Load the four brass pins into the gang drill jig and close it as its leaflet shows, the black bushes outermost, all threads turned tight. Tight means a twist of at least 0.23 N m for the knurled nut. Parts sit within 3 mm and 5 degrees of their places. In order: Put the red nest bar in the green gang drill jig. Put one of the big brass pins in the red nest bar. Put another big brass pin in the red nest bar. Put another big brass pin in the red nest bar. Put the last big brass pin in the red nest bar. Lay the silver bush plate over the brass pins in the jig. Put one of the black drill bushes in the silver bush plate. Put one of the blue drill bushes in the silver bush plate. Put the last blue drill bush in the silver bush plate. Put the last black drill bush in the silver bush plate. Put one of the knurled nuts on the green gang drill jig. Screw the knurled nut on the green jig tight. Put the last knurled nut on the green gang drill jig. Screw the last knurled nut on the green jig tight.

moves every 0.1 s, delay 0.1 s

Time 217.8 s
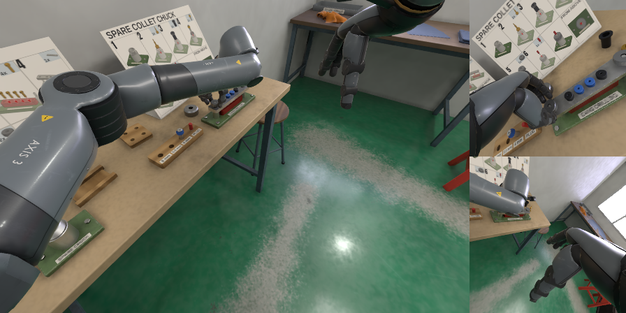C546 R544550340501600499506501600096t517487622i529606623m506607625r482607621e611544279 L480598403500600500582500443030t515476623i526430625m506430624r487460567e441548317

L499500500500504500500i500505500m500505500
L500499500500504500500i500503500m500505500
L500500500500504500500i500499500
L501500500500505500500i500499500m500505500
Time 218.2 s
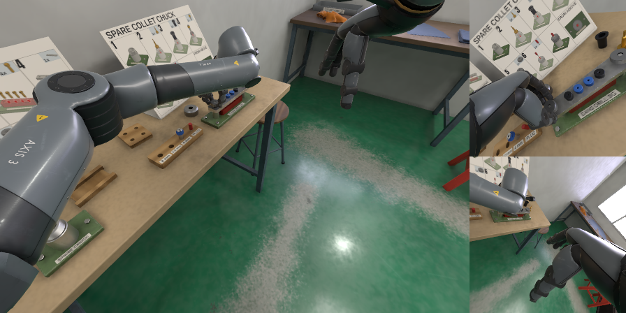C546 R544550340501600499506501600096t517487622i529606623m506607625r482607621e611544279 L480598403500600500578500438025t516477623i525435625m506436625r487460567e439548317

L501500499500507500500t501494499i500505499m500502499r500500499
L500500499500509500500t502484497i499510498m500506497r500500497
L500500500500511500500t502476493i499514496m500510495
L501500500500512500500t501481495i499511497m500508496r500500497
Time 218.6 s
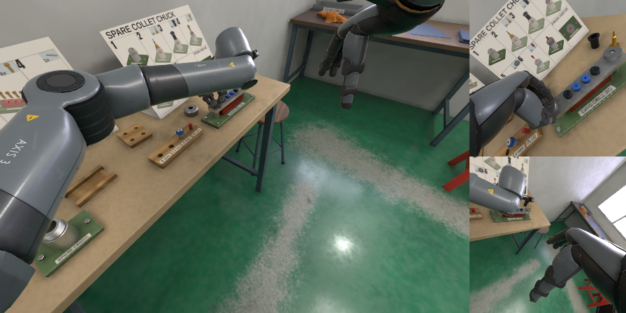C546 R544550340501600499506501600096t517487622i529606623m506607625r482607621e611544279 L480598403499600500572500431023t517475623i525435625m506437624r487460566e436547317

L501500500500513500500t501480494i499512496m500508496r500500497
L501499500500514500500t501478493i499514495m500509496r500500497e487495498
L501499500500513500500t501475492i499515495m500510496r500500497
R501500500 L501499500500512499500t501474491i499516494r500500497
